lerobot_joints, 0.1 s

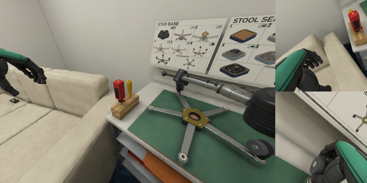R joints 103 27 -102 50 40 -58 80, 804 -317 88, 30 -21 -93, 75 -55 37, 43, tips 16 14 124, 21 72 126, 3 72 126, -13 75 121, -27 67 109. L joints 135 88 -87 112 96 -86 15, 461 364 284, -1 0 -100, -98 20 1, 62, tips 15 -8 124, 21 -85 126, 4 -85 125, -12 -86 122, -27 -88 109. Torso joints 171. Base. Head 0 20. Camera 193 0 433, 84 0 -54, 0 -100 0
{"right_j1.pos": 103.2, "right_j2.pos": 26.8, "right_j3.pos": -101.9, "right_j4.pos": 49.7, "right_j5.pos": 39.9, "right_j6.pos": -58.3, "right_j7.pos": 80.5, "right_grip.pos": 45, "right_thumb_x.pos": 15.6, "right_thumb_y.pos": 13.8, "right_thumb_z.pos": 124.4, "right_index_x.pos": 20.7, "right_index_y.pos": 71.7, "right_index_z.pos": 125.5, "right_middle_x.pos": 3.5, "right_middle_y.pos": 72.3, "right_middle_z.pos": 125.6, "right_ring_x.pos": -12.8, "right_ring_y.pos": 75.0, "right_ring_z.pos": 121.4, "right_little_x.pos": -27.4, "right_little_y.pos": 66.6, "right_little_z.pos": 109.4, "left_j1.pos": 134.5, "left_j2.pos": 87.6, "left_j3.pos": -87.4, "left_j4.pos": 112.4, "left_j5.pos": 95.7, "left_j6.pos": -85.6, "left_j7.pos": 15.4, "left_grip.pos": 64, "left_thumb_x.pos": 15.1, "left_thumb_y.pos": -8.2, "left_thumb_z.pos": 124.4, "left_index_x.pos": 21.1, "left_index_y.pos": -85.3, "left_index_z.pos": 125.5, "left_middle_x.pos": 3.9, "left_middle_y.pos": -84.9, "left_middle_z.pos": 125.3, "left_ring_x.pos": -12.0, "left_ring_y.pos": -85.5, "left_ring_z.pos": 121.7, "left_little_x.pos": -27.5, "left_little_y.pos": -87.9, "left_little_z.pos": 109.1, "t1.pos": 170.7, "forward.pos": 0.0, "left.pos": 0.0, "turn_left.pos": 0.0, "pan.pos": 0.1, "tilt.pos": 20.2}

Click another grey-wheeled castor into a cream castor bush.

{"right_j1.pos": 105.1, "right_j2.pos": 27.5, "right_j3.pos": -103.4, "right_j4.pos": 51.6, "right_j5.pos": 41.6, "right_j6.pos": -59.6, "right_j7.pos": 80.6, "right_grip.pos": 46, "right_thumb_x.pos": 15.7, "right_thumb_y.pos": 13.6, "right_thumb_z.pos": 124.3, "right_index_x.pos": 20.7, "right_index_y.pos": 73.7, "right_index_z.pos": 125.5, "right_middle_x.pos": 3.3, "right_middle_y.pos": 73.3, "right_middle_z.pos": 125.6, "right_ring_x.pos": -12.8, "right_ring_y.pos": 77.0, "right_ring_z.pos": 121.4, "right_little_x.pos": -27.4, "right_little_y.pos": 68.6, "right_little_z.pos": 109.4, "left_j1.pos": 134.5, "left_j2.pos": 87.9, "left_j3.pos": -87.5, "left_j4.pos": 112.6, "left_j5.pos": 95.7, "left_j6.pos": -85.6, "left_j7.pos": 15.3, "left_grip.pos": 64, "left_thumb_x.pos": 14.6, "left_thumb_y.pos": -7.7, "left_thumb_z.pos": 124.4, "left_index_x.pos": 21.1, "left_index_y.pos": -85.0, "left_index_z.pos": 125.6, "left_middle_x.pos": 3.9, "left_middle_y.pos": -84.8, "left_middle_z.pos": 125.3, "left_ring_x.pos": -12.0, "left_ring_y.pos": -85.7, "left_ring_z.pos": 121.7, "left_little_x.pos": -27.4, "left_little_y.pos": -87.2, "left_little_z.pos": 109.2, "t1.pos": 171.3, "forward.pos": 0.0, "left.pos": 0.0, "turn_left.pos": 0.0, "pan.pos": 0.1, "tilt.pos": 20.2}
